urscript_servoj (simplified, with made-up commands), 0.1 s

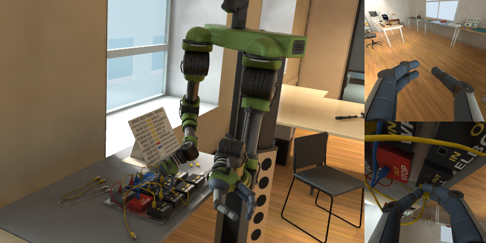R joints -60 -45 121 -64 -64 -51, 283 -116 87, 47 33 -82, -79 57 -22, 2, tips 0 -11 145, 12 2 142, -12 14 147. L joints 38 8 127 0 -63 99, 467 635 427, 16 93 -35, 98 -20 -8, 24, tips 0 21 145, 12 -20 147, -12 -20 146. Torso joints 751. Base. Camera 1066 1283 927, -50 -81 -29, -86 51 7
right: servoj([-1.0443, -0.7881, 2.1146, -1.1194, -1.1127, -0.8887])
right: rq_move(250)
right: set_thumb([0.000, -0.011, 0.145])
right: set_index([0.012, 0.002, 0.142])
right: set_middle([-0.012, 0.014, 0.147])
left: servoj([0.6670, 0.1316, 2.2113, 0.0066, -1.0938, 1.7356])
left: rq_move(206)
left: set_thumb([0.000, 0.021, 0.145])
left: set_index([0.012, -0.020, 0.147])
left: set_middle([-0.012, -0.020, 0.146])
set_torso([0.751])
set_base([0.000, 0.000, 0.0000])

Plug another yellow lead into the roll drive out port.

right: servoj([-1.0459, -0.7869, 2.1054, -1.1214, -1.1113, -0.8807])
right: rq_move(255)
right: set_thumb([0.000, -0.004, 0.142])
right: set_middle([-0.012, -0.003, 0.140])
left: set_thumb([0.000, 0.022, 0.145])
left: set_index([0.012, -0.021, 0.147])
left: set_middle([-0.012, -0.020, 0.147])
set_base([0.000, 0.000, 0.0002])
